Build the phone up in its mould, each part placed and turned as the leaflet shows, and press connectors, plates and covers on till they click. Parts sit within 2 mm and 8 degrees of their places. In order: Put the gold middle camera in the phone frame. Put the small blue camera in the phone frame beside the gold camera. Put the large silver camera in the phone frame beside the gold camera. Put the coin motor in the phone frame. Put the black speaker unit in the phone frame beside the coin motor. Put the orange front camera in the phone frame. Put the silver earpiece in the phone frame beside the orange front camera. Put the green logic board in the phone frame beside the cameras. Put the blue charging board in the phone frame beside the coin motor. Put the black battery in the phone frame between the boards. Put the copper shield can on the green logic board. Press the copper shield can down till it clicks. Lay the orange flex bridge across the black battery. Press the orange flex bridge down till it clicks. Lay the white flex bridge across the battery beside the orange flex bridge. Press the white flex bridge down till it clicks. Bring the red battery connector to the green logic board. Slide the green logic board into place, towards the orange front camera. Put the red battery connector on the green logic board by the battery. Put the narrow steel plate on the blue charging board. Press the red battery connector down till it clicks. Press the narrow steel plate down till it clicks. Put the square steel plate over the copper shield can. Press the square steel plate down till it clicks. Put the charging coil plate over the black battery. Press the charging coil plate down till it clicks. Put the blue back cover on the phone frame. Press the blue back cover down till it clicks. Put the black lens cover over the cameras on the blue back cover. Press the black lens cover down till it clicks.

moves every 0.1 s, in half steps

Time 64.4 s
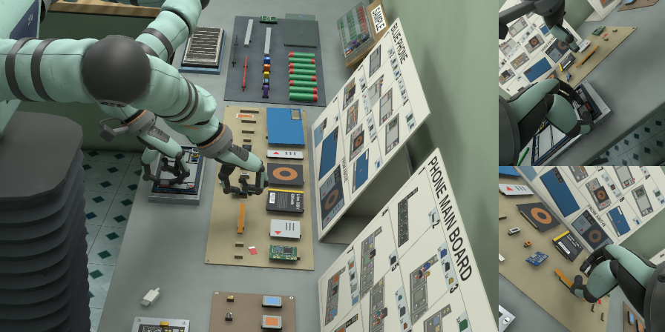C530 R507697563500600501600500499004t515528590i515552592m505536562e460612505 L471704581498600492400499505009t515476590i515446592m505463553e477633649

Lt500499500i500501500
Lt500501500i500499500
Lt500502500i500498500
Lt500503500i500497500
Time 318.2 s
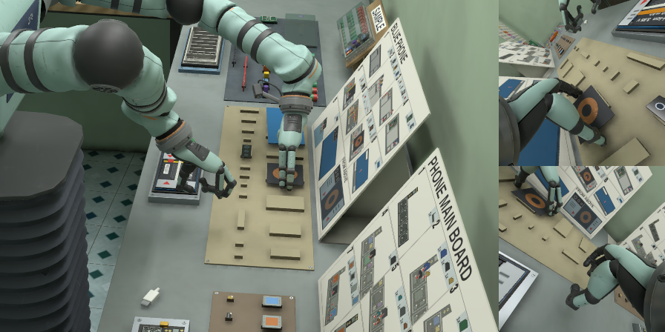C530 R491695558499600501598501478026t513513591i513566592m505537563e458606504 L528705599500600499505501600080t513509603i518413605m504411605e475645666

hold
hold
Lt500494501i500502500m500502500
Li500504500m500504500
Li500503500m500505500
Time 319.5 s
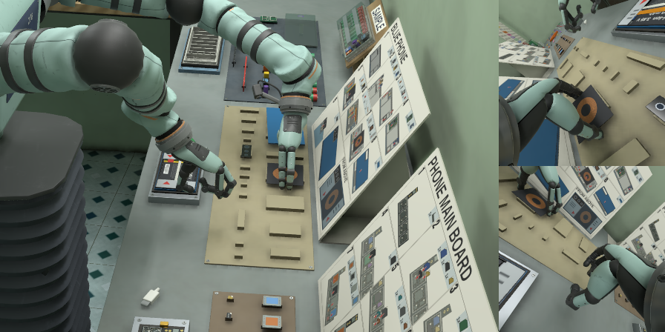C530 R490695558499600501598501478026t513513591i513566592m505537563e458606504 L528705599500600499505501600073t513501605i517416606m504415605e475646666

Lt500495501i500504501m500503500
hold
Lm500502500
L496494499
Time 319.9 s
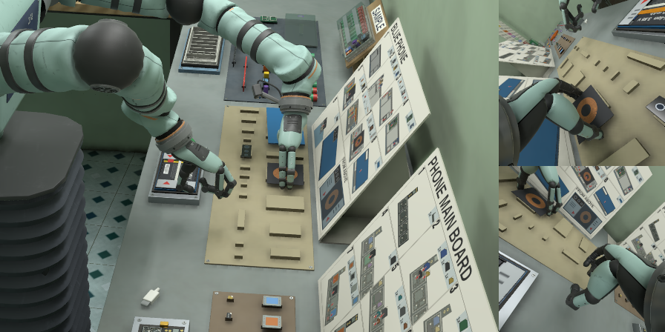C530 R491695558499600501598501478026t513513591i513566592m505537563e458606504 L528705599500600499504501600072t513502605i518417606m504416605e475645666

L496490499
L498484502m500502500
L496478501
L480482499
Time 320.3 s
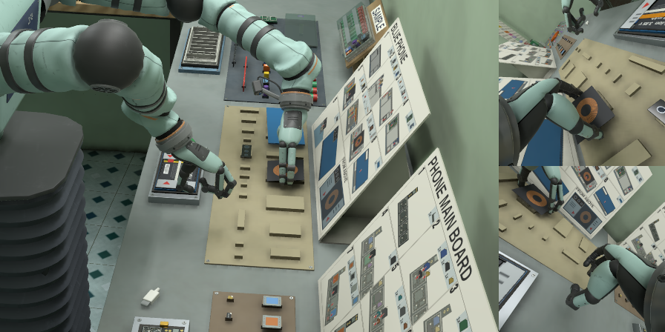C530 R491695558499600501598501478026t513513591i513566592m505537563e458606504 L528703599500600499504501600072t513502605i518417606m504417605e475644667

L460488498
L436488496e496478540
L414486494e492468547
L400486492
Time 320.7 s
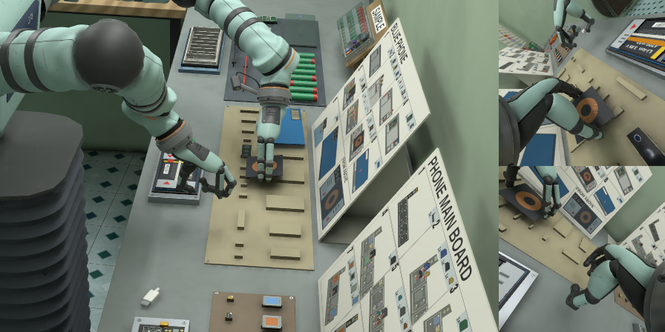C530 R491695558499600501598501478026t513513591i513566592m505537563e458606504 L518701598501600499504501600072t513502605i518417606m504417605e474638676

L392488491
L392488491
L394490491
L400492492e497462506
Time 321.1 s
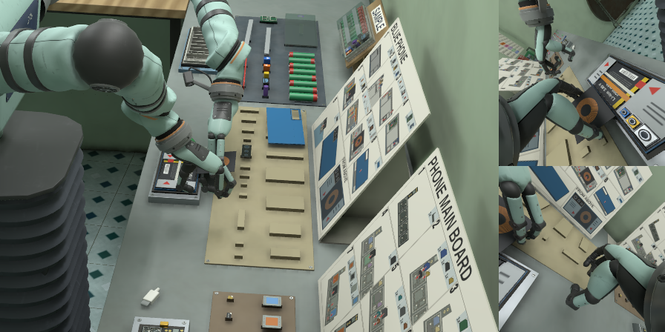C530 R490695558499600501598501478026t513513591i513566592m505537563e458606504 L492698595501600499504501600072t513502605i518417606m504417605e472631684

L412494492
L434494494
L458496495
L478498498
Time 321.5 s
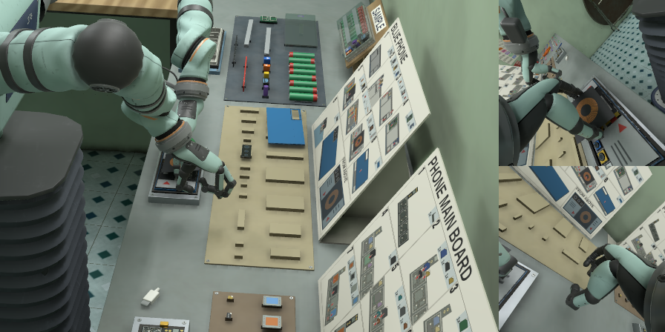C530 R490695558499600501598501478026t513513591i513566592m505537563e458606504 L478698594501600499504501600072t513502605i518417606m504417605e472625684

R498498502 L492498501500500502500
hold
Li499505500
hold
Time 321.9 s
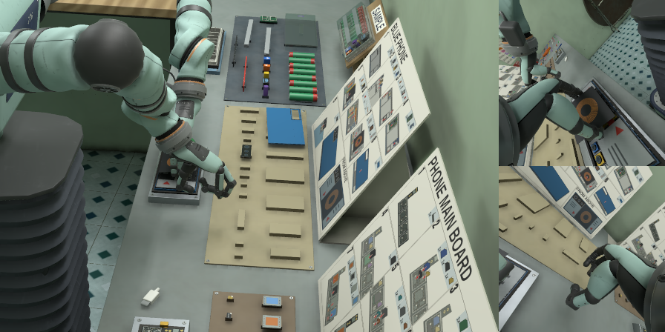C530 R490695558499600501598501478026t513513591i513566592m505537563e458606504 L477698594500600499503501600072t513502605i518417606m504417605e472625684

hold
hold
Li500502501
hold
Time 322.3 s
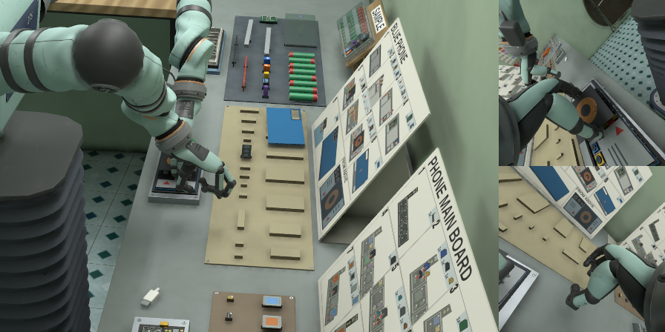C530 R490695558499600501598501478026t513513591i513566592m505537563e458606504 L477698594500600499504501600072t513502605i517417605m504417605e472625684

Lt500496500
Lt500495500i500505501
L496498499
L496504499502500502500i500503501
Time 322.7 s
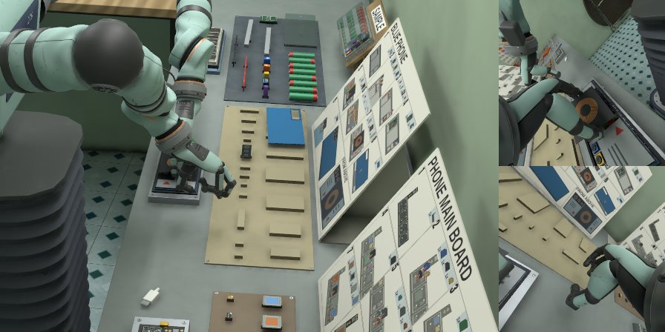C530 R490695558499600501598501478026t513513591i513566592m505537563e458606504 L477698594500600499504501600072t513502604i517417606m504417605e472625684

L496508499503500505500t500496500i500502500
L498508500i500501500m500500501
L498506500t500498500
L498504500
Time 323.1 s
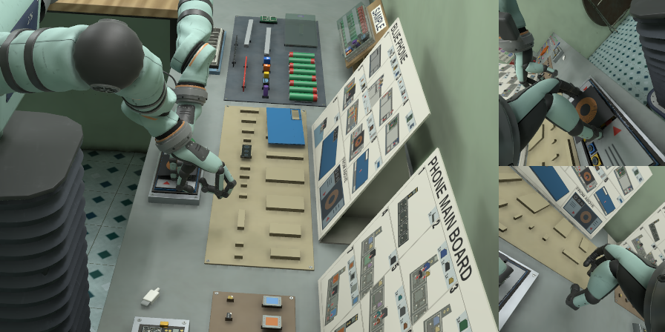C530 R490695558499600501598501478026t513513591i513566592m505537563e458606504 L477700594498600500504500600072t513501604i517416605m504416606e472626683

Li500501501
Lm500500499
hold
Lt500499501
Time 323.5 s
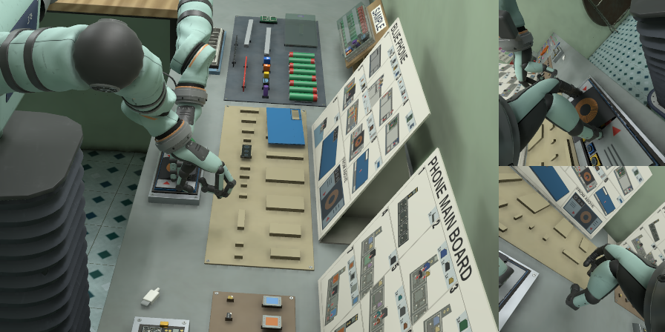C530 R490695558499600501598501478026t513513591i513566592m505537563e458606504 L477700594498600500504500600073t513501604i517415606m504416605e472627683

L498498502502500500500i501501500
hold
Lt500495501i500504501m500502501
Lt500496500i500502500
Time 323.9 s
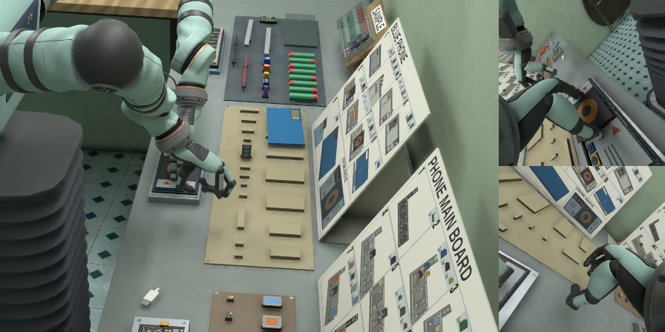C530 R490695558499600501598501478026t513513591i513566592m505537563e458606504 L477700594498600501504499600071t513501605i518419607m504416605e472626683

Lt500499500i500498500m500501500
Lt500503500i500496499m500499500
L498498500500500500500t500504500i500495499m500498500
Lt500504500m500497500
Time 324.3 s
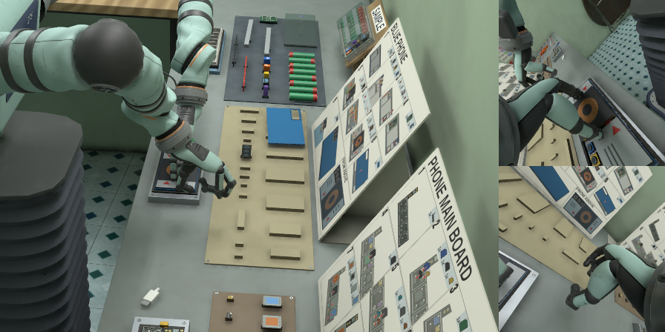C530 R490695558499600501598501478026t513513591i513566592m505537563e458606504 L477700594498600500504500600074t513503605i518416606m504416605e472626683

Lt500504500m500496500
L496498499m500496500
Lm500497500
Lm500497499
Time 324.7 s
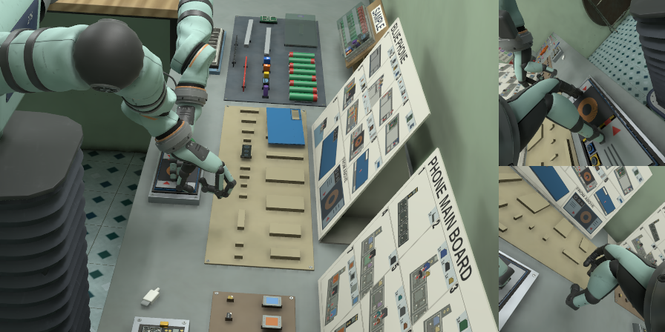C530 R490695558499600501598501478026t513513591i513566592m505537563e458606504 L477700594498600500504500600080t513507604i518416606m504411605e472626683

Li500498499m500498499
Lm500500499
Lm500501500
hold
Li500496499
L498490502
R495496503 L500480502500498500500t500501500m500499500
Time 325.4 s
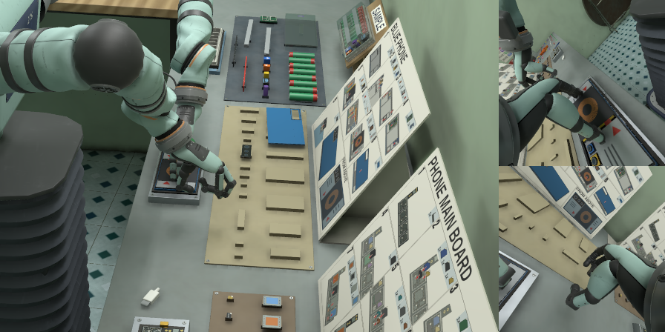C530 R490695558499600501598501478026t513513591i513566592m505537563e458606504 L477700594497600501504500600080t513507604i517415606m504411604e472626683

R487496516 L509476508500490500500t500503499
R479498533 L523476518500478500500i500499499m500500501
R464502559500500502500 L541478533500462500500
R453506580501500504500 L558480546500448498500
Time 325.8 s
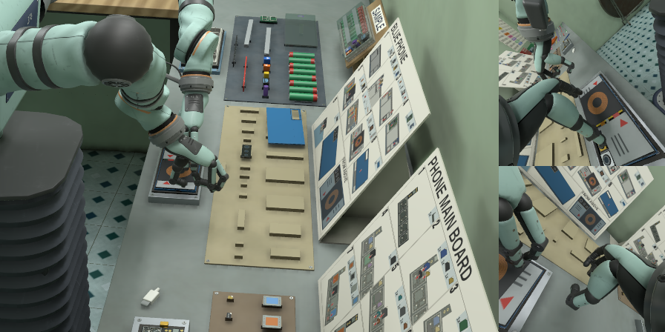C530 R486696566499600501598501478026t513513591i513566592m505537563e462606512 L482695598497600500486499599080t513510603i517415605m504410605e470621687

R450510583501500506500 L567480551500440498500m500501500
R453514578501500506500 L571484552500436498500
R465512557 L575490552500436498500
R476508535 L575496552501434496500
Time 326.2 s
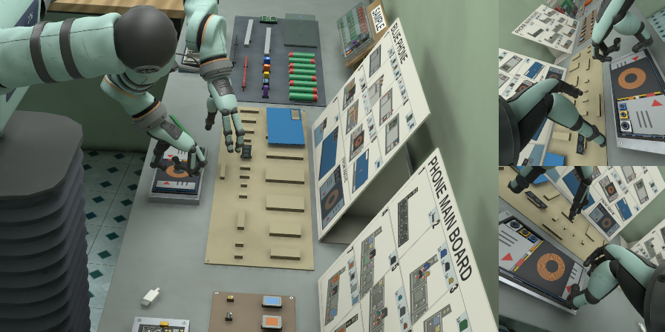C530 R476699582495600501597505478026t513513591i513566592m505537563e468610528 L499692609498600499442500582080t513510603i517416606m504411605e466618693

R487504516 L573500552503434496500
L575504550502434498500
L575508550502434498500
L573514550503436496500
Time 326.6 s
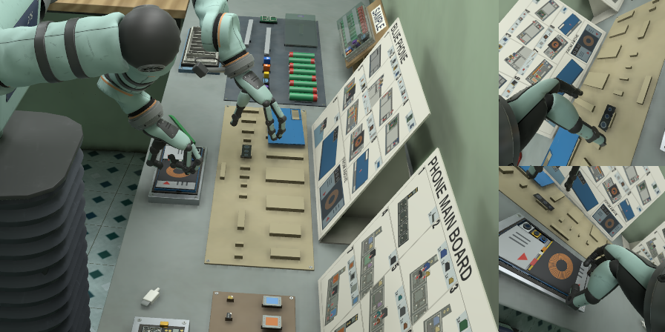C530 R475700584495600501597505478026t513513591i513566592m505537563e469611531 L515694621499600499410500544080t513509604i517416606m504411605e466621695

L567518549503440496500
L558520544502446498500e517514472
L542520529502460498500
L526516516502476498500
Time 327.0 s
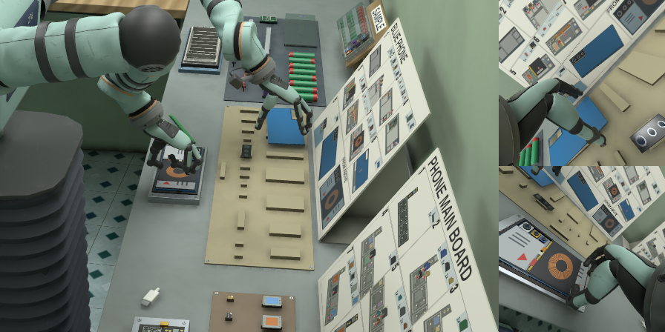C530 R475700584495600501597505478026t513513591i513566592m505537563e469611531 L529698631500600499400500506080t512510603i517416606m504411605e469624690

L511510508502488498500
hold
hold
L496496499
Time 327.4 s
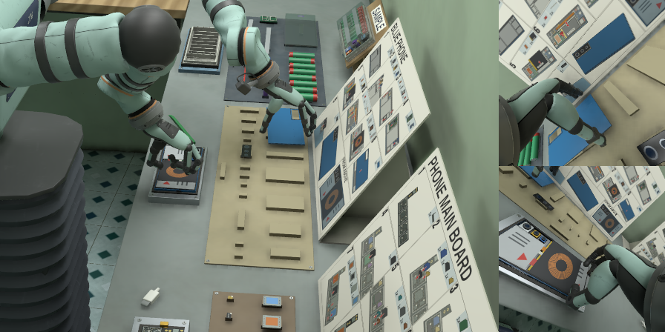C530 R475700584495600502597505478026t513513591i513566592m505537563e469611531 L530700632501600500400501500080t512510603i517416606m504411605e469625689

R496498501500500502500
R487502516501500506500
R481506531503500509500
R478508539502498511500
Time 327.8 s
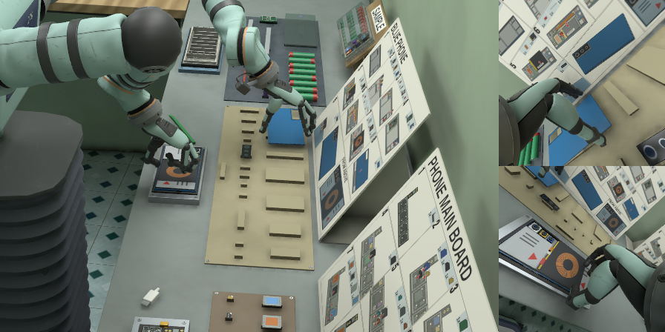C530 R473701588491600502597509478026t513513591i513566592m505537563e469612533 L530700632501600500400501500080t512510603i517416606m504411605e469625689

R476508535502498511500
R484506522503500507500
R493504505
R498502498
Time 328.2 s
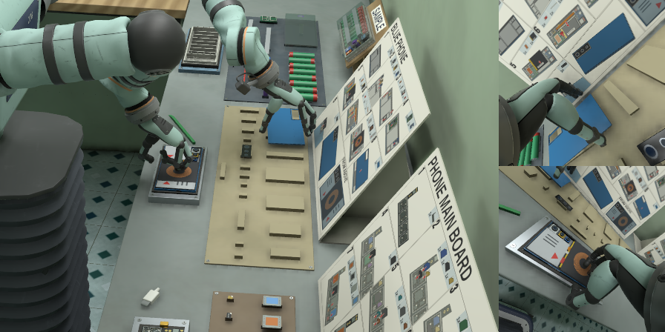C530 R470703593486599503597514479026t513513591i513566592m505537563e470615537 L530700632501600500400501500080t512510603i517416606m504411605e469625689

R498502498500500500500
R498500500
R498498502
R497498504
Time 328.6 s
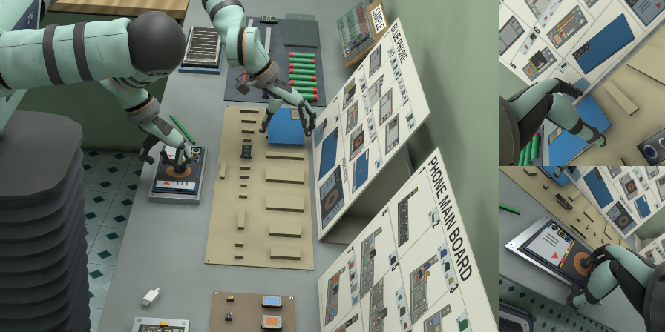C530 R470703593486599503597514479026t513513591i513566591m505537563e470615537 L530700632501600500400501500080t512510603i517416606m504411605e469625689

hold
R500498502
R500498502
hold
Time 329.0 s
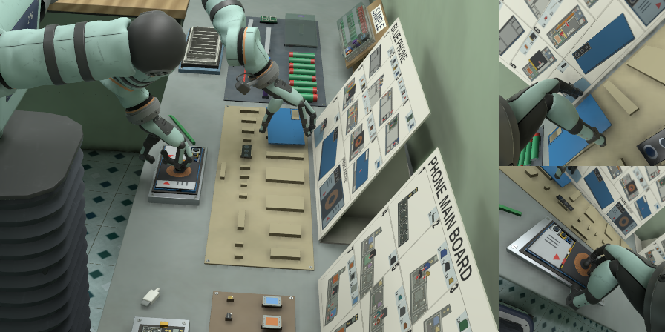C530 R470703594486599503597514479025t513513591i513565591m505537563e470615538 L530700632501600500400501500080t512510603i517416606m504411605e469625689

Ri500501500
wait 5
R498498498
hold
hold
R502494488500500498500
R508490477499500496500
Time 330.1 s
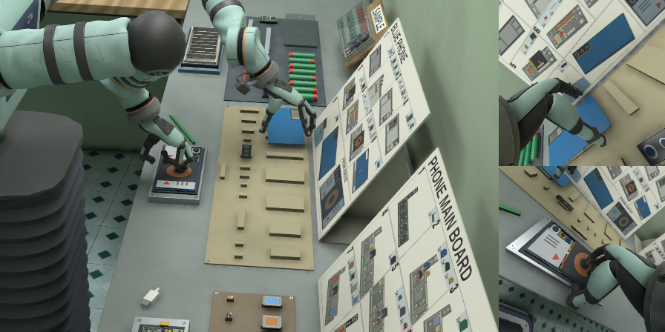C530 R470703593486599503597514479026t513513591i513566591m505537563e470615537 L530700632501600500400501500080t512510603i517416606m504411605e469625689

R514486464497500491500
R519482456498500489500
R514484464499500492500
R508490477499500494500
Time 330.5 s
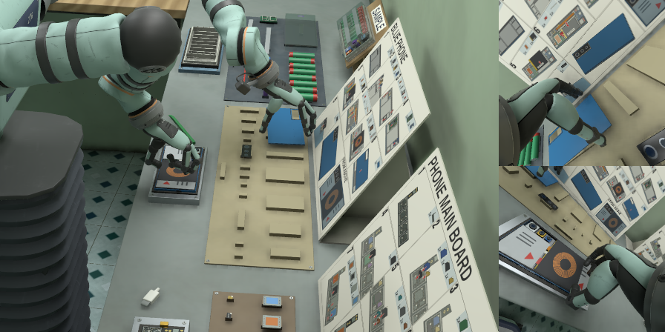C530 R474700586492600502597508479026t513513591i513566591m505537563e469611531 L530700632501600500400501500080t512510603i517416606m504411605e469625689

R504494488
hold
hold
hold
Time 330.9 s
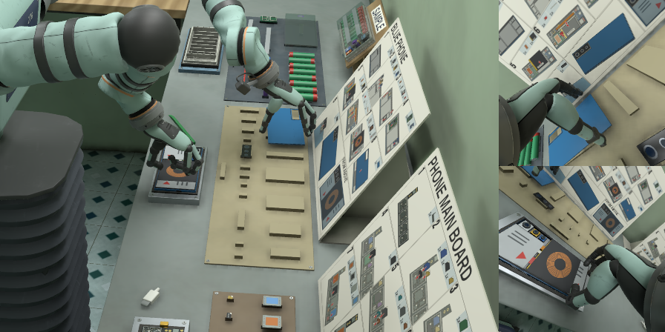C530 R475700584494600502598506479026t513513591i513566591m505537563e468610530 L530700632501600500400501500080t512510603i517416606m504411605e469625689

hold
hold
R489502518499500504500
R480506537501500508500
R477508543502500511500
